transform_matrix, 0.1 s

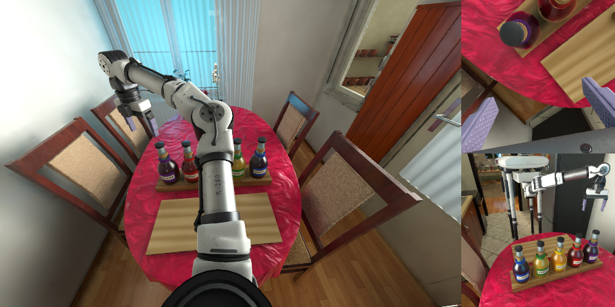R 818 208 1158, 0 0 -100, -53 -85 0, 100. Base. Head -11 40. Camera 253 -17 1469, 75 -15 -64, -20 -98 0
matrix: 0.847 -0.531 0.004 0.818 -0.531 -0.847 0.001 0.208 0.003 -0.004 -1.000 1.158; gripper: 0.100
base: 0.000 0.000 0.000
head: -0.199 0.698

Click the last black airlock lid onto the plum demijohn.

done
